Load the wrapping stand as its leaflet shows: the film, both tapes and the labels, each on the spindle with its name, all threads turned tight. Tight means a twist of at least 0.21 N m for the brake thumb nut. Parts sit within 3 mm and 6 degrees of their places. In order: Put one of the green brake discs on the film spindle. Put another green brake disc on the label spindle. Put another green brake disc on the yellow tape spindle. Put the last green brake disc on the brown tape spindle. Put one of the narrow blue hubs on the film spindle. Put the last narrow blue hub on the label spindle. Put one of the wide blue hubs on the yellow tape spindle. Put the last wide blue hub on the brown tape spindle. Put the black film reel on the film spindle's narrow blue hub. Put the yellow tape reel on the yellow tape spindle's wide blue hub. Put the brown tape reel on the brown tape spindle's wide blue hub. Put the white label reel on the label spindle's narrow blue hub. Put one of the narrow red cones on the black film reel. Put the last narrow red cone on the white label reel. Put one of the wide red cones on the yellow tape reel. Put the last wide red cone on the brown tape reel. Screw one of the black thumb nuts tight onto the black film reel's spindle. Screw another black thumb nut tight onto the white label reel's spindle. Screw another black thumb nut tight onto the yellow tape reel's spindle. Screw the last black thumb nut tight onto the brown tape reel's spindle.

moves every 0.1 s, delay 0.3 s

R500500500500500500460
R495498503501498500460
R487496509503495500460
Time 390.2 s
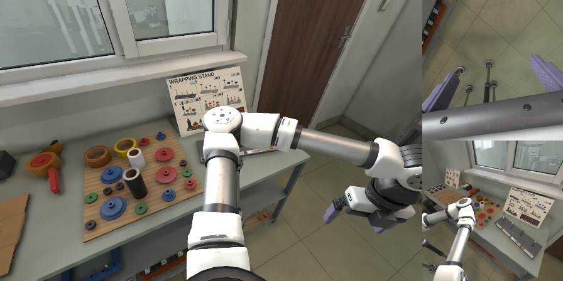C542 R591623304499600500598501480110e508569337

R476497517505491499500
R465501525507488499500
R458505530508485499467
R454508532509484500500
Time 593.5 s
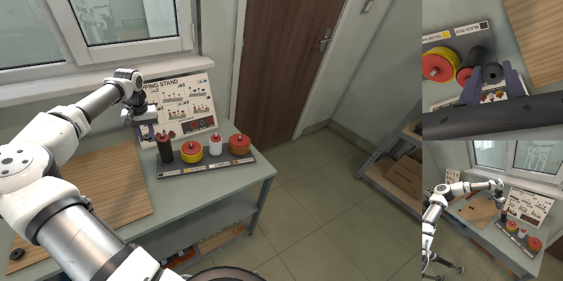C542 R440618383500600500404500471031e430557293

R511486511500481500500
R511487511500480500500
R513490512500480499500
R513493512500481499500
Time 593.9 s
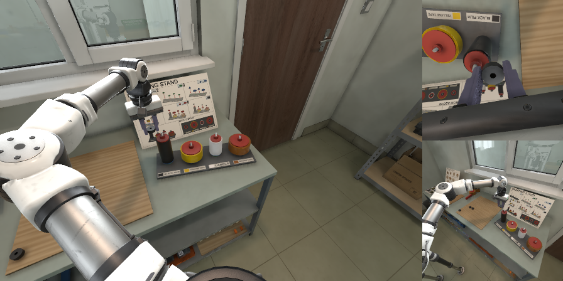C542 R444612387500600500416500446031e433553297

R511497511499485500500
R508500509500489500500
R505501505500494500500
hold
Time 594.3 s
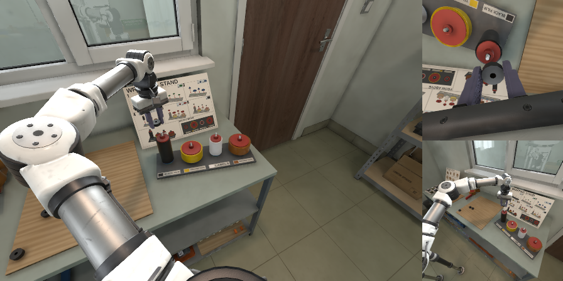C542 R449609392500600500433500426031e438551302

R500500500
R500500500500500500500
hold
R500504499
R499511497
R499517496e494509498
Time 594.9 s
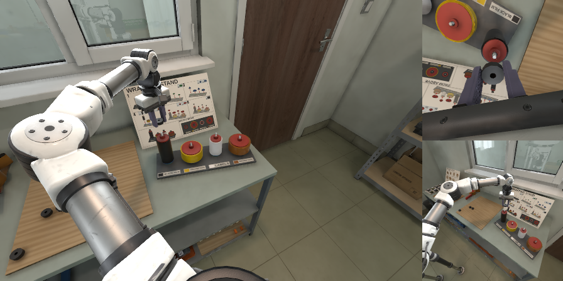C542 R450609393500600500437500422031e439552304

R499519497e494511498
R500518499
R500515500
R500513500
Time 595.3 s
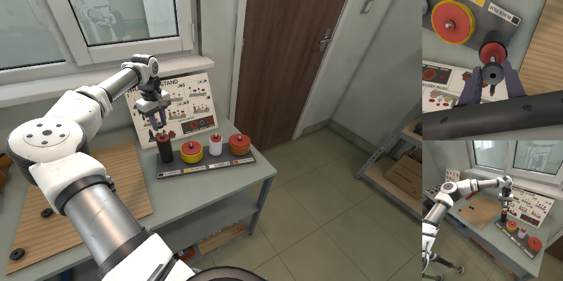C542 R450615392500600500437500422031e437554303

R500511500
R500508500500511500500
R499505500500532501500
R499502500501550501500
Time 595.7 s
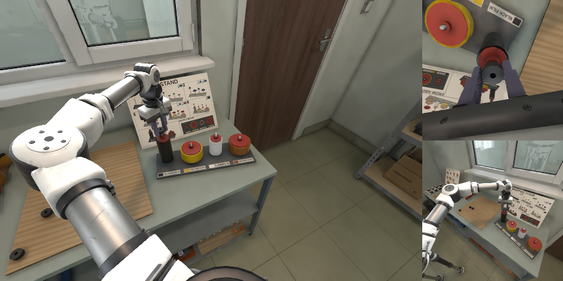C542 R450620392500600500437500422031e436557303

R499501500501557501500
R499501500501558501500
R499501500501558501500
R499501500501558501500
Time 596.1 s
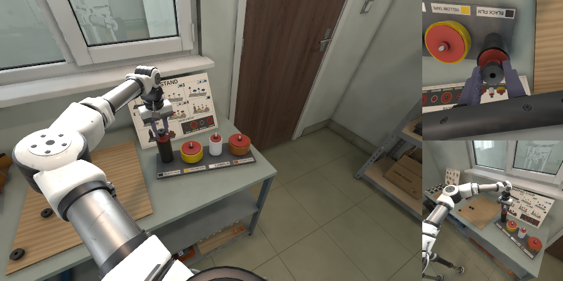C542 R450621392500600500405500469031e436559303

R499501500500557501500
R499501500500557501500
R500501500501558501500
R500501500501558501500
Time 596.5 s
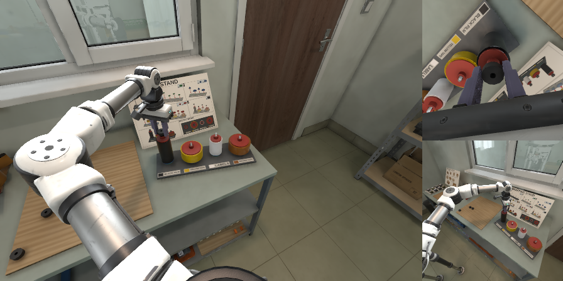C542 R450621392500600500411500546031e435562303

R500501500501558501500
R500501500501558501500
R501501499501558501500
R501501499501558501500
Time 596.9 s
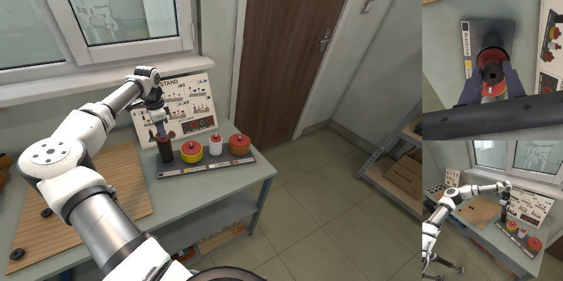C542 R450621392500600500470500595031e435564303

R501501499500558501500
R501501498500558501500
R500501498500558500500
R500501498500558500500
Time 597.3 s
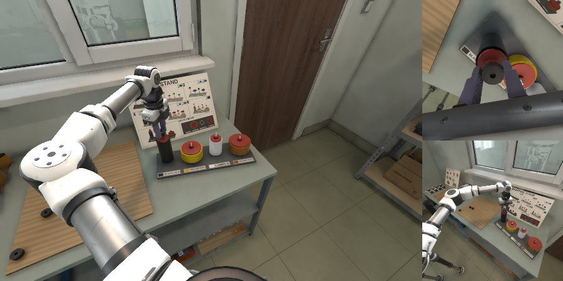C542 R450621393500600500547500588031e434566303

R500501497500558501500
R500501497500546501500
R500501497499525500500
hold
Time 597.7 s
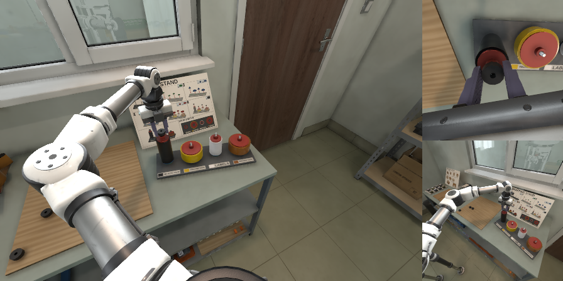C542 R450621393500600501596500528031e434567303

hold
hold
R499501497499500500510
hold
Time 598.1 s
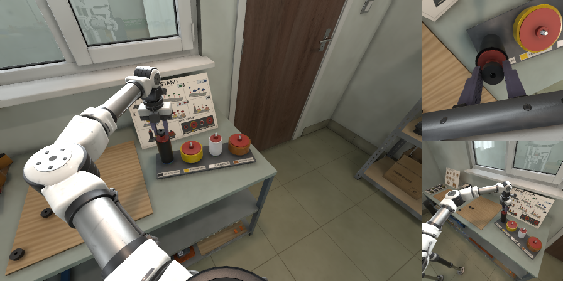C542 R450621393500600501600500506031e434568303

hold
hold
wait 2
R500499500500487500500
R500499500500466500500
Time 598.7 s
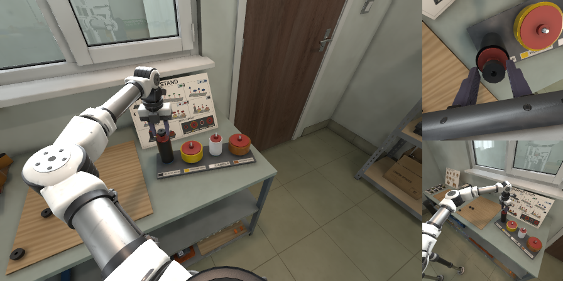C542 R450622392500600500600500506041e434568303

R500500500499448500500
R500500500499442499500
R500500500499440499500
R500499500500440499500
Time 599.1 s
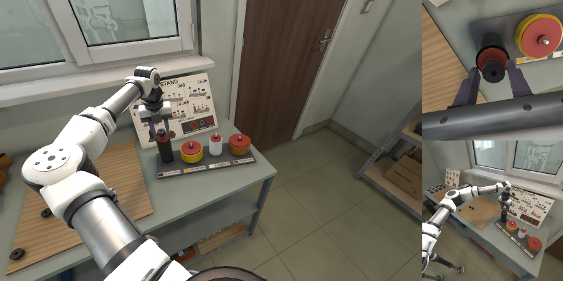C542 R450622392500600500590500544041e434567303

R500500500500440500500
R500500500499441500500
R500500500499441499500
R500500500500441499500
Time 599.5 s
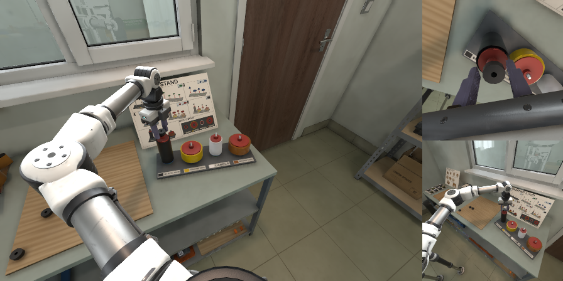C542 R450622392500600500528500596041e434565303

R500500500500440499500
R500499500500440499500
R500499500499440499500
R500500500499441499500
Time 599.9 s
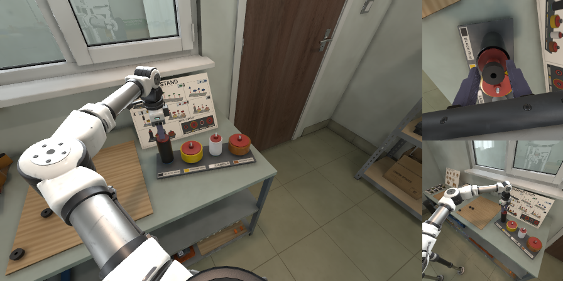C542 R450622392500600500449500586041e435563303

R500500500499441500500
R500500500500441500500
R500500500500440500500
R499500500500440499500
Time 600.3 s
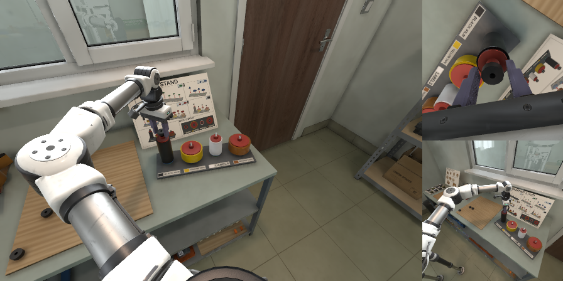C542 R450622392500600500402500521041e435561303

R500500501499441499500
R500500500499441499500
R501500500499441500500
R500499500500440500500
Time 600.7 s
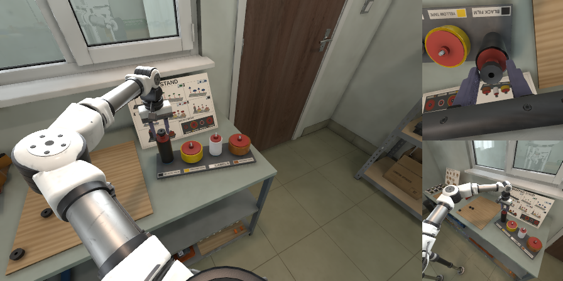C542 R450621392500600500418500443041e436558303

R500499500500440500500e501496500
R500500500500440499500
R500501500499441499500
R500500500499441499500
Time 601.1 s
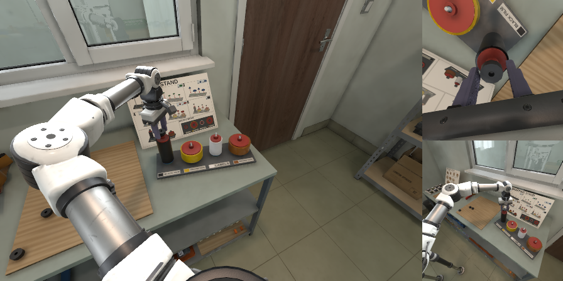C542 R450621392499600500486500401041e437555303

R501499501500441499500
R500500500500440499500
R500500500500453500500
R500500500499475500500
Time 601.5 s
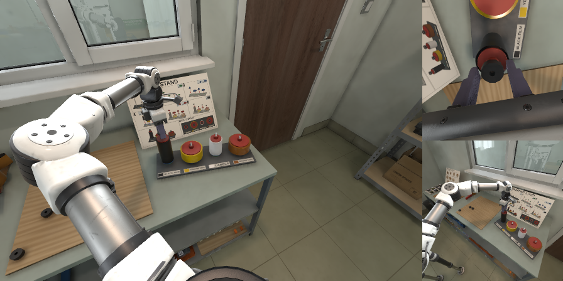C542 R450621392500600500563500422041e438553303

hold
hold
R499500500500500500494
hold
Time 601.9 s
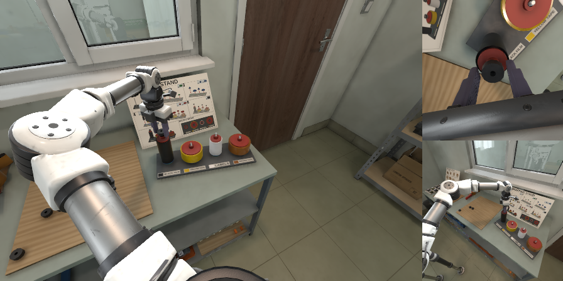C542 R450621392500600500590500456041e439551303

hold
hold
R500500500500500500494
hold
R499500500500500500494
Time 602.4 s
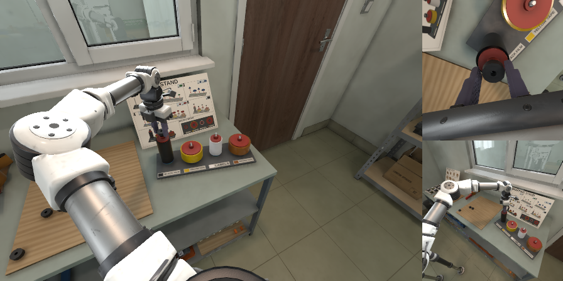C542 R449621392500600500590500456035e439551303

hold
R499500500500500500494
hold
R499500500500512500500
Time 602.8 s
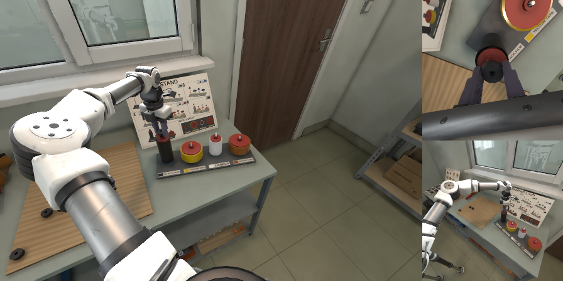C542 R450621392500600500590500456029e439551303

R499500500501534501500
R499500500501552501500
R499500500501559501500
R499500500501559501500
R499500500501559501500
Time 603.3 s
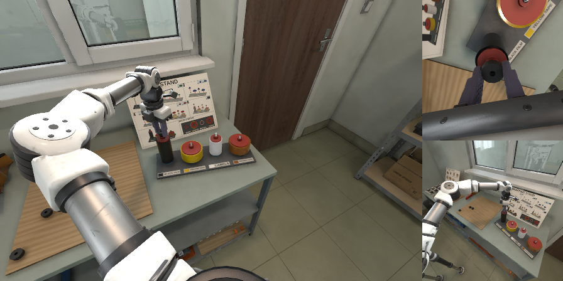C542 R450621392500600500573500432029e438552303

R499500500501560501500
R499500499501560501500
R499500499501560501500
R499500499501559500500
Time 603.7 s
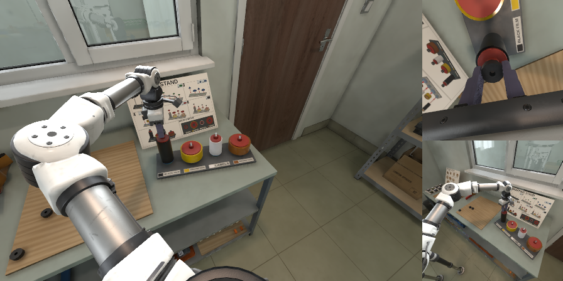C542 R450621392500600499501499400029e437556303

R499500499501559500500
R499500499501560500500
R499500498501560501500
R498500498501560501500
